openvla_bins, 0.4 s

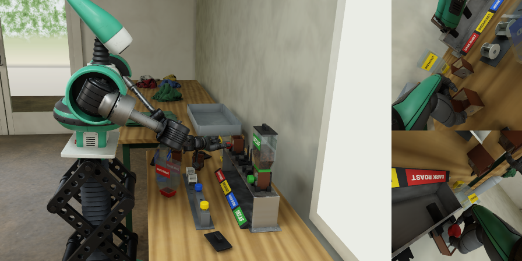R 150 73 1710, 99 -7 13, -12 15 98, 14, tips 15 27 124, 15 67 126, 7 45 63, -10 44 55, -22 42 50. L -95 109 1891, 0 88 48, -99 -5 9, 33, tips 15 -13 124, 15 -80 125, 6 -43 75, -10 -40 66, -21 -39 60. Base. Camera 1484, 2 -95 -30

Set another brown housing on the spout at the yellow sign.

129 128 128 117 128 126 44 127 111 132 126 146 133 128 128 128 128 128 128 128 128 128 127 132 129 128 128 128 34 128 124 128 128 133 128 128 128 128 128 128 128 128 128 128 128 128 128
